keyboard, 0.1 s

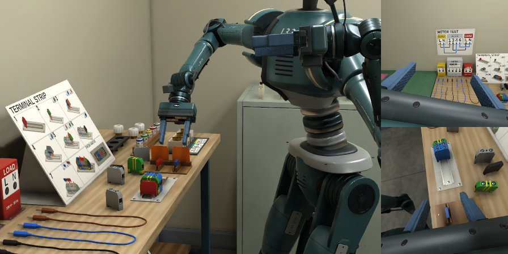R -61 501 1852, -14 75 -65, -97 0 22, 61. L 128 144 1195, -99 7 13, 14 26 96, 110. Base. Camera 602, 0 24 97, 100 2 0

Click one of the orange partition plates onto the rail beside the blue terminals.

R> d5 f1 w15 k1
